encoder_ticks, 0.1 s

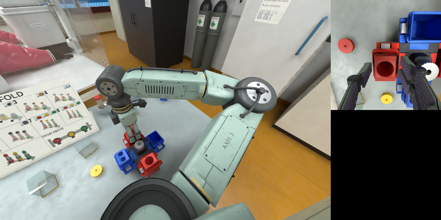R joints 66 105 -70 134 114 -93 -38, 541 31 128, 0 1 -100, -94 -34 0, 53. Torso joints 618. Base. Head -17 46. Camera 233 -24 549, 67 -20 -72, -29 -96 0
2796,3241,1246,3575,3349,994,1617,53,618,0,0,2048,1854,2570

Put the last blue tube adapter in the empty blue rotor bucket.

2795,3245,1257,3566,3359,986,1613,53,618,0,0,2048,1854,2570
